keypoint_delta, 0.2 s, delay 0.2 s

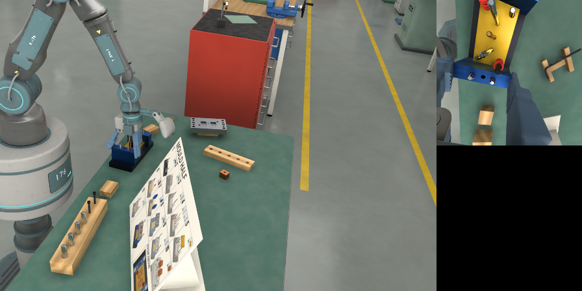R -209 860 1263, 8 100 -2, 96 -9 -26, 90. Base. Camera 924, 6 53 84, 99 -11 0

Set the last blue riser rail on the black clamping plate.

R498502501501502499508495495 B500500500
